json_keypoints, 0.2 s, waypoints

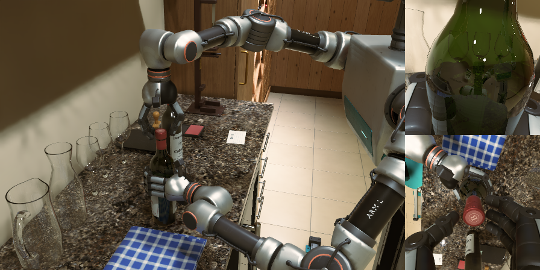R 669 69 304, 0 0 -100, 99 14 0, 39, tips 0 -29 145, 23 27 146, 0 28 146, -23 27 146. L 706 48 151, 82 -57 0, -57 -82 1, 22, tips 0 25 143, 23 -14 144, 0 -15 144, -23 -15 143. Base. Camera 493 1013 758, 6 -90 -44, -100 -7 0
{"right": {"points": [668.9, 69.6, 423.9, 640.3, 65.3, 303.8, 698.5, 73.3, 304.0], "thumb": [0.0, -28.9, 144.9], "index": [23.0, 26.9, 146.5], "middle": [0.0, 27.6, 146.4], "ring": [-23.0, 26.9, 146.5]}, "left": {"points": [608.0, 116.9, 150.7, 694.1, 30.7, 150.9, 718.4, 65.2, 150.7], "thumb": [0.0, 25.0, 142.6], "index": [23.0, -14.4, 143.5], "middle": [0.0, -14.9, 143.7], "ring": [-23.0, -14.8, 143.4]}, "base": [0.0, 0.0, 0.000]}

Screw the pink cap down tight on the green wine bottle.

{"right": {"points": [670.6, 67.2, 422.8, 645.7, 52.0, 302.7, 696.3, 82.4, 302.9], "thumb": [0.0, -29.0, 144.8], "index": [23.0, 26.4, 146.0], "middle": [0.0, 28.2, 146.5], "ring": [-23.0, 26.4, 146.0]}, "left": {"points": [607.8, 116.8, 151.5, 698.3, 36.9, 151.6, 713.7, 58.9, 151.5], "thumb": [0.0, -2.8, 129.9], "index": [23.0, -5.1, 141.1], "middle": [0.0, -5.2, 140.9], "ring": [-23.0, -4.7, 140.8]}}
